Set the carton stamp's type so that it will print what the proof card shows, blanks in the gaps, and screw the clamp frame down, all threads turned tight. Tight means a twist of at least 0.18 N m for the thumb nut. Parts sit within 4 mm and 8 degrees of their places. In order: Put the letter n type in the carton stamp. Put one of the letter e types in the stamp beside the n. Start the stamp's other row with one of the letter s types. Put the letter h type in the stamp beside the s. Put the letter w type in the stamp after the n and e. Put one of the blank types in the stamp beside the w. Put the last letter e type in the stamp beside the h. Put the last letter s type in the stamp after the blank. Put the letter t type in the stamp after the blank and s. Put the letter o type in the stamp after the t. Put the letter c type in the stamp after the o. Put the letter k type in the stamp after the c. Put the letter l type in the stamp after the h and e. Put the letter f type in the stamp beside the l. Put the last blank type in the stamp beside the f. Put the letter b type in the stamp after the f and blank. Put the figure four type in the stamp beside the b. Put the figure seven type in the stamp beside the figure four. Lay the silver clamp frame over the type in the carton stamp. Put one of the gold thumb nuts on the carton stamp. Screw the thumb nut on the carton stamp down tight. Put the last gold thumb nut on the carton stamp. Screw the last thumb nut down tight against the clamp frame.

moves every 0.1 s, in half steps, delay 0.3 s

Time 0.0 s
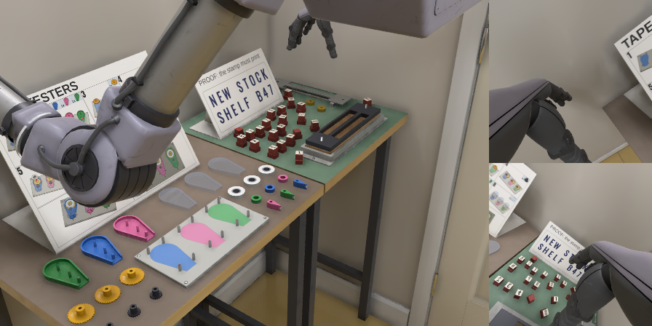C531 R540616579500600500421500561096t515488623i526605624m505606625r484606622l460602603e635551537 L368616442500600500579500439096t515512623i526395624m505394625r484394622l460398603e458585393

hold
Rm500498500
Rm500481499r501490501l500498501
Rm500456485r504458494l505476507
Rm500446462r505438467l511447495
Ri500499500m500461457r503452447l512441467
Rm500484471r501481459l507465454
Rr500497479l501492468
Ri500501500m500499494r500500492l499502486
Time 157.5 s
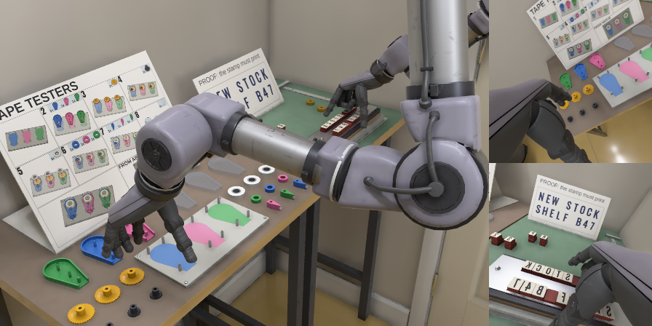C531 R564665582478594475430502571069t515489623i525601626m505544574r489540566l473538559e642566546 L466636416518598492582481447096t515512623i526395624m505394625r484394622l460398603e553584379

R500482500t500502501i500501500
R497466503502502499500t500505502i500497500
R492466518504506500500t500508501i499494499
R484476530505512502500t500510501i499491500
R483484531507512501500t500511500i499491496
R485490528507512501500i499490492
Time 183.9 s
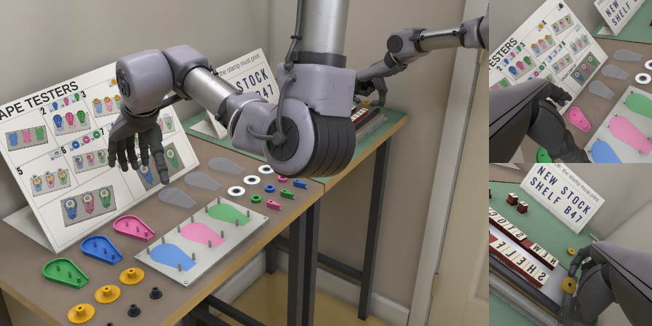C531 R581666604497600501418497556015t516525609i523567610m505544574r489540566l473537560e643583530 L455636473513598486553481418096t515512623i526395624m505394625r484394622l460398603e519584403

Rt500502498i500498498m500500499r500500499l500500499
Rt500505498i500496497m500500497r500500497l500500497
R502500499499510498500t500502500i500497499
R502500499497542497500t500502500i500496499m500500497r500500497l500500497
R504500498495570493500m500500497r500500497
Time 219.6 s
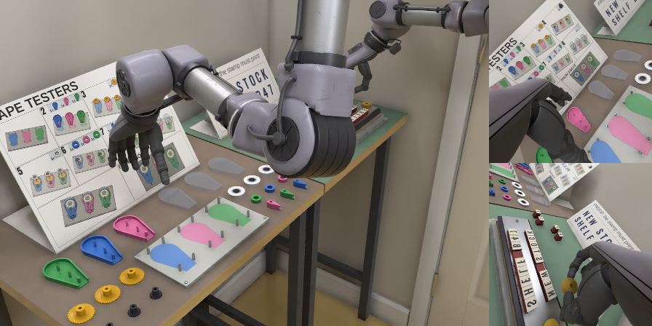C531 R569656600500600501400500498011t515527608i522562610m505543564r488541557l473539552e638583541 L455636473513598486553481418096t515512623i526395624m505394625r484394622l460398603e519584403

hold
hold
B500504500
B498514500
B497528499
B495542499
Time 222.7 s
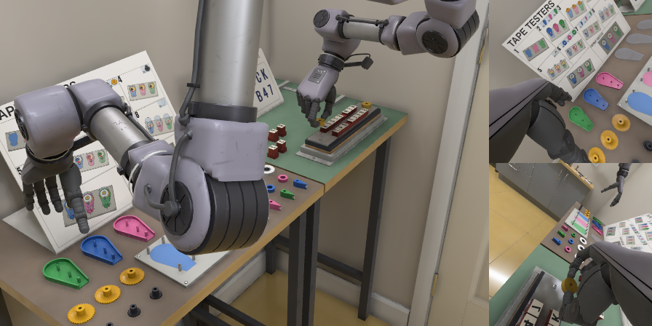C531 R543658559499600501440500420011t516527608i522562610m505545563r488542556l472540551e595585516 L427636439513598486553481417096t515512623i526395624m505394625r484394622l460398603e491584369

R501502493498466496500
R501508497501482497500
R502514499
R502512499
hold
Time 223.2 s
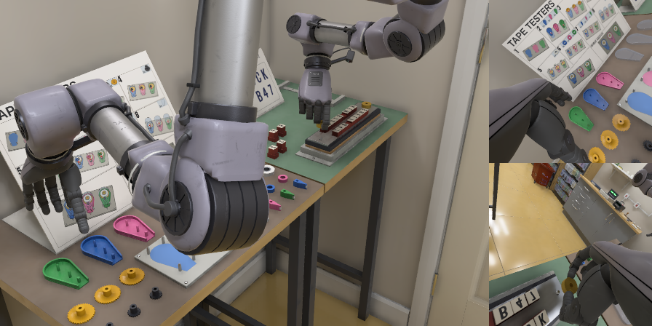C531 R544658556499600499491499400012t515527608i522562610m505545563r488543555l472540551e580587516 L427636438513598486553481417096t515512623i526395624m505394625r484394622l460398603e491584369

hold
hold
R500504500
R500508500
R501510502
R501510502
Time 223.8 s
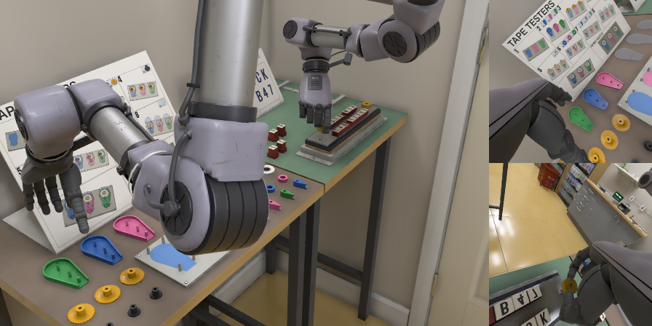C531 R544660556500600500494500400012t515527608i522562610m505545563r488543555l472540551e578587515 L427636438513598486553481417096t515512623i526395624m505394625r484394622l460398603e491584369

R500510500
R499510498
R500510500
R500510500
R500510500
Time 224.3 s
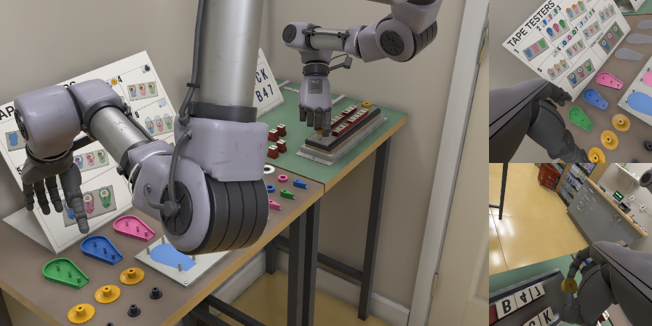C531 R545663556500600500493500400012t515527608i522562610m505545563r488543555l472540551e577587516 L427636438513598486553481417096t515512623i526395624m505394625r484394622l460398603e491584369

R500508500
R500506500
R500504500
R500504500
hold
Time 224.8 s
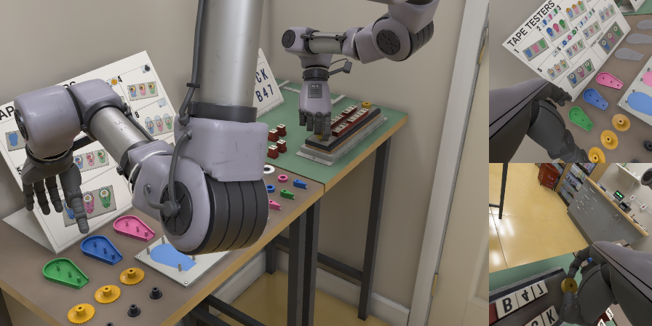C531 R545665556500600500493500400012t515527608i522562610m505545563r488543555l472540551e576586516 L427636438513598486553481417096t515512623i526395624m505394625r484394622l460398603e491584369

R500502500
R500504500
R500500500
hold
hold
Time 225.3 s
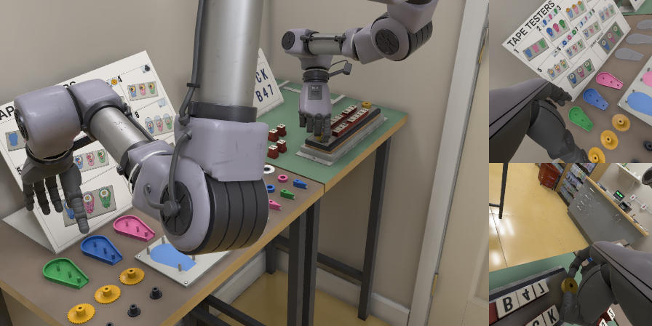C531 R545666556500600500494500400012t515527608i522562610m505545563r488543555l472540551e575586516 L427636438513598486553481417096t515512623i526395624m505394625r484394622l460398603e491584369

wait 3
R501500502500508500500
R501502502506548500500
R502502504514590498500
R502502506516610498500
R502502506512612497500
R502502506506614498500
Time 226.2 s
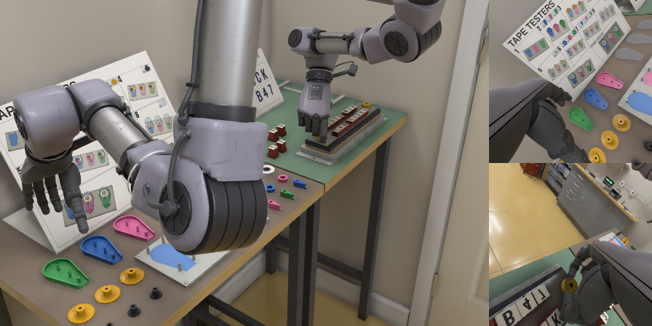C531 R545666557502600504469504405012t515527608i522562610m505545563r488543555l472540551e579587516 L427636438513598486553481417096t515512623i526395624m505394625r484394622l460398603e491584369

R504502505501614502500
R506502504500616506500
R508502503499612509500
R508502503502608510500
R510502502504604509500
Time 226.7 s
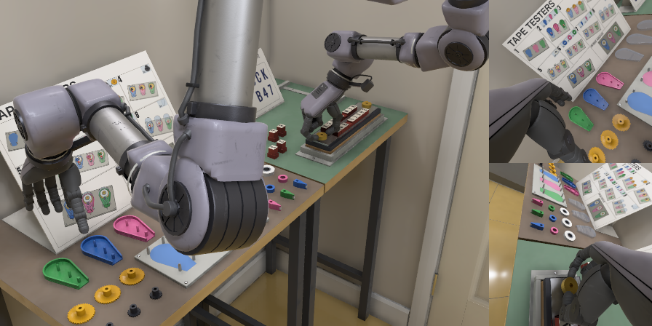C531 R545666558510600503402510483012t515527609i522563610m505545563r488543555l472540551e604587503 L427636438513598486553481417096t515512623i526395624m505394625r484394622l460398603e491584369

R507500501506596510500
R506500500508588508500
R506500500507584506500
R504500498509582505500
R503500497510578502500
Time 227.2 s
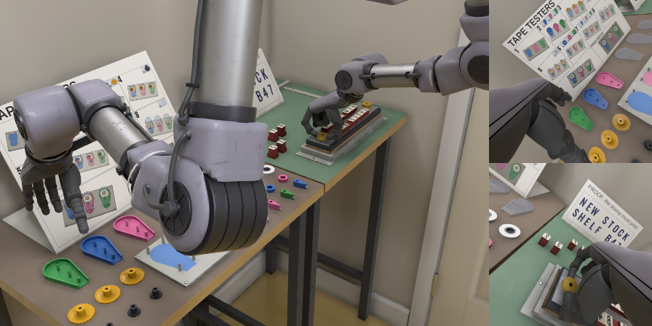C531 R546666558500600499430501571012t516527608i522562610m505545563r488543555l472540551e607587482 L427636438513598486553481417096t515512623i526395624m505394625r484394622l460398603e491584369

R503502497510582502500
R503502497509596501500
R503500497508608499500
R501500497506612500500
R499500498504614498500
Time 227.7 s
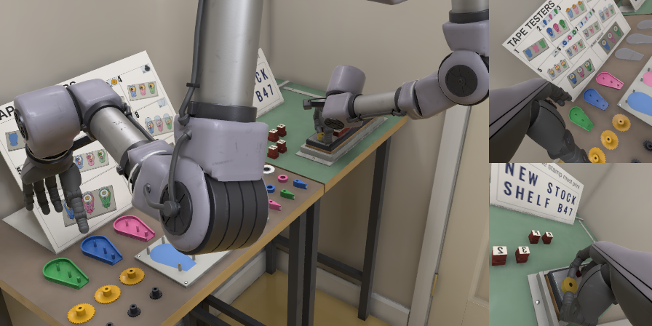C531 R547667557499600507503493600012t515527608i522562610m505545563r488543555l472540551e595590470 L427636438513598486553481417096t515512623i526395624m505394625r484394622l460398603e491584369

R499500498499612498500
R499500498497614499500
R499500498496614502500
R497500499496612506500
R497500499495612509500
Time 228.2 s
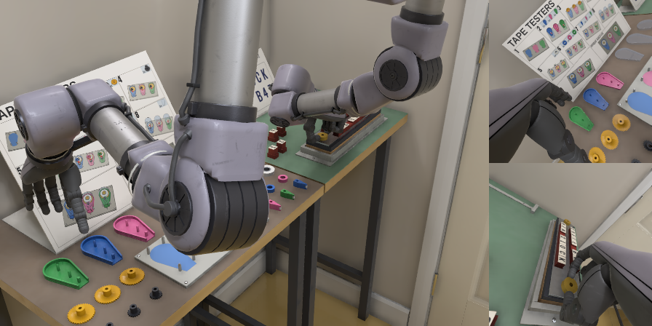C531 R547667557507599507589491545012t515527608i522562610m505545563r488543555l472540551e570592479 L427636438513598486553481417096t515512623i526395624m505394625r484394622l460398603e491584369

R497500499495598509500
R497498499496558506500
Rt502504499
hold
hold
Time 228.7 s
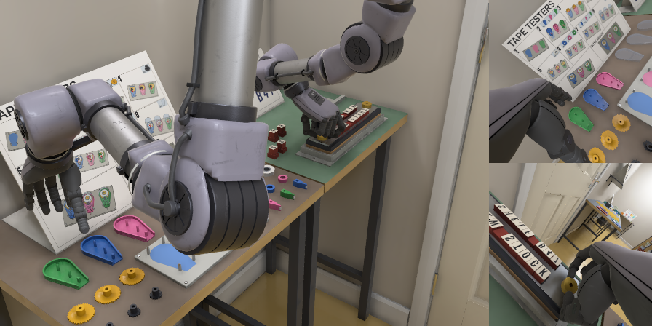C531 R546666556504600500588496452012t515527608i522562610m505545563r488543555l472540551e558588503 L427636439513598486553481417096t515512623i526395624m505394625r484394622l460398603e491584369

Rt501503499i500496498
R498498501500494500500t500501500i500499500
R500498500500454496500t500499500i500501500
R502498499500412494500
R502500499501394491500t500499499i500501499
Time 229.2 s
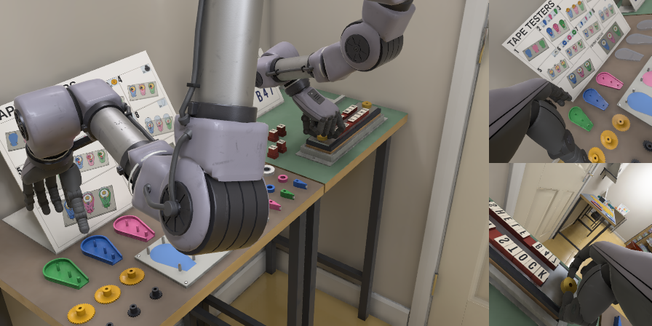C531 R546666556503600499587496450012t516527608i522562610m505545563r488543555l472540551e559588505 L427636438513598486553481417096t515512623i526395624m505394625r484394622l460398603e491584369

R503500501503388492500t500498500
R503500501505390496500t500496500i501503500
R504502500506390498500i501506500m500499504r500498504l500499503
R504502500502388499500t500499500m500498507r500497506l501498505
R503500503501390502500t500501500m500498507r500498508l501498506
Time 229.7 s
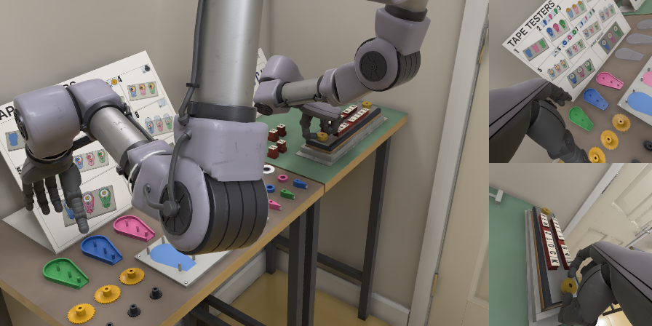C531 R546666557508600504594491532016t516524608i522564610m505545563r488543555l472540551e563591488 L427636438513598486553481417096t515512623i526395624m505394625r484394622l460398603e491584369

R502498506499388503500m500500506
R502498504494392502500m500500504r500500504l500499503
R499498503494400502500i500499500m500500503l500500502
R499498503494408500500m500500502
R499498503493414499500l500500501
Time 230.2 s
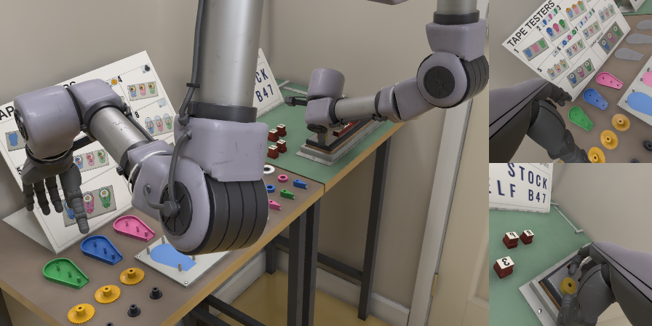C531 R547666557501600508520492598019t516523608i523570610m505543572r489540564l473538557e586591470 L427636438513598486553481417096t515512623i526395624m505394625r484394622l460398603e491584369

R498498505493414499500
R497498503494416496500
R496498502495414493500
R494500500494406492500
R494498502494398492500
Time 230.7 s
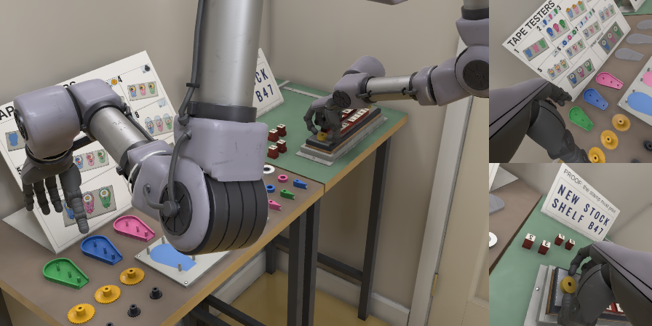C531 R546666558500600501440500580018t516523608i523569610m505543574r489540566l473538559e603588476 L427636438513598486553481417096t515512623i526395624m505394625r484394622l460398603e491584369

R496496500496392491500
R495498498500392494500
R495500498500388496500
R497498499498390496500
R498498496499390498500
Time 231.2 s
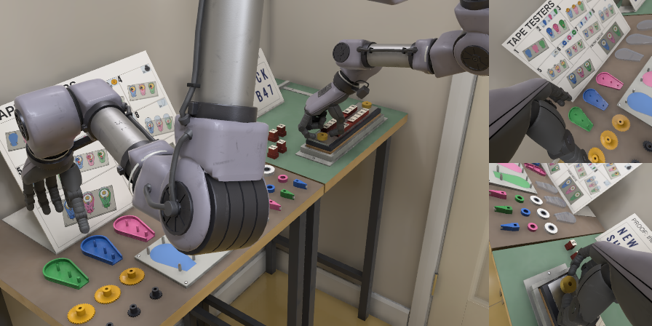C531 R546666558509600503400509499018t516523608i523569610m505543574r489540566l473538559e608586496 L427636439513598486553481417096t515512623i526395624m505394625r484394622l460398603e491584369

R498498496497392499500
R498500496496388500500
R498498496493388499500
R500498496490390498500
R500498496492416497500
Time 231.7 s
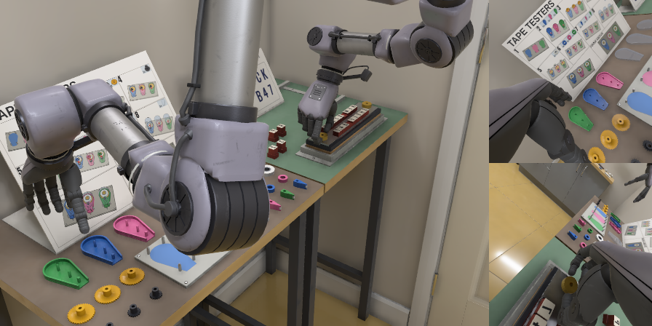C531 R545666557503599511451511413018t516523608i523569610m505543574r489540566l473538559e593588510 L427636438513598486553481417096t515512623i526395624m505394625r484394622l460398603e491584369

R497498499495460498500
hold
hold
hold
R500502500501500497500t500503500i500496500
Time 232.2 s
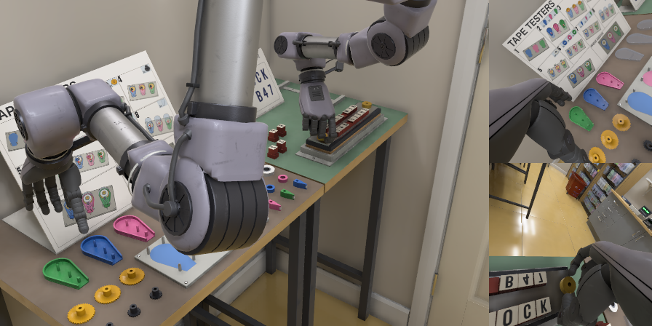C531 R545666557497600505519506402018t516523608i523569610m505543574r489540566l473538559e573588513 L427636438513598486553481417096t515512623i526395624m505394625r484394622l460398603e491584369

R503504501t500505500i500495500
Ri500495500
Ri500495500
Rt500497500i500499500
Rt500500499i500497498m500500499l500500499
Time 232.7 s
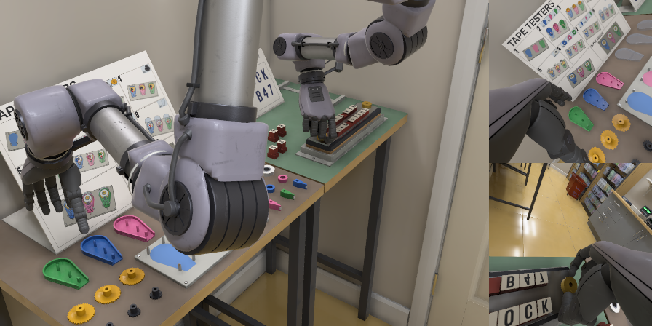C531 R545666557498600505519506402013t516526608i523565610m505543574r489540566l473538559e572587513 L427636438513598486553481417096t515512623i526395624m505394625r484394622l460398603e491584369

Rt501504498i500495497m500500497r500500497l500500497
R501500502500508500500t500505498
R499500503504546500500t500505499i499493498m500500497r500500497l500500498
R499500503507588501500m500500497r500500497l500500498
R502500504507604501500m500500497l500500498
R502500506506608500500m500500497r500500497l500500498
R502500506504612500500t502505498m500500497r500501497l500501498
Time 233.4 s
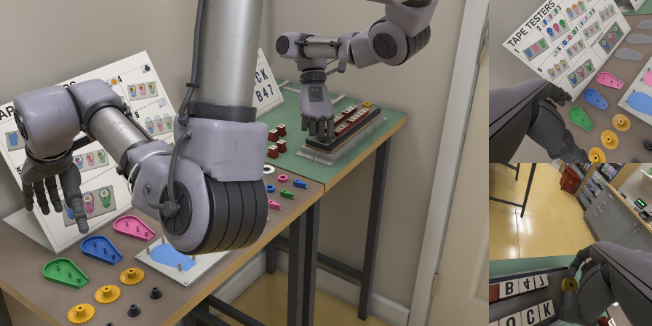C531 R545667557499600507504507400011t515527608i522563609m505543571r489540563l473538557e575588513 L427636438513598486553481417096t515512623i526395624m505394625r484394622l460398603e491584369

R503500507501610502500m500500497l500501498
R505502507500612504500
R507502506500612504500i499493497m500501497r500501498l500501498
R509500505499612507500
R509502505500610511500
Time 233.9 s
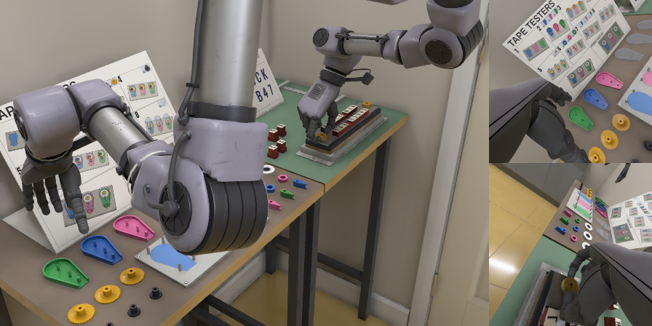C531 R545666557509599508418512444011t515528608i522563610m505544566r488541558l473538553e598587507 L427636438513598486553481417096t515512623i526395624m505394625r484394622l460398603e491584369

R510502502505604511500
R510500502506600508500
R507500501506592508500
R504500500508586508500
R504500498509582505500
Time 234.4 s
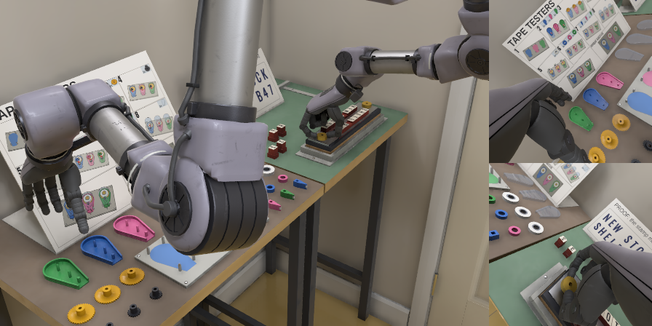C531 R546667558504600498410505543011t516528607i522563610m505545563r488542556l472539551e609587489 L427636438513598486553481417096t515512623i526395624m505394625r484394622l460398603e491584369

R504502498510580502500
R504502498510580502500
R504500498510586502500
R502500499509598501500
R501502497508606499500
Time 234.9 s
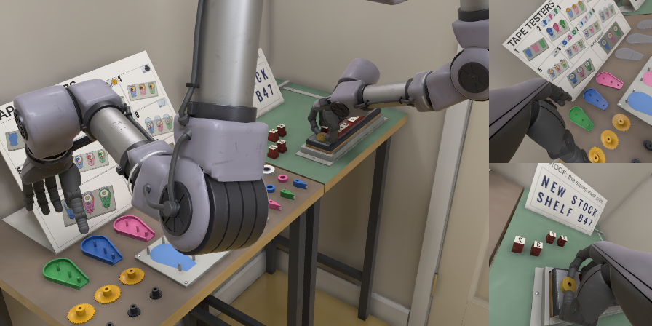C531 R547666558498600503470497595011t516528607i522562610m505545563r488542556l472539551e599589472 L427636438513598486553481417096t515512623i526395624m505394625r484394622l460398603e491584369

R501502497507610497500
R500500500503610497500
R500500500498610496500
R500500500496610500500
R500500500496610502500t501504500i499493496r500501500l500501499
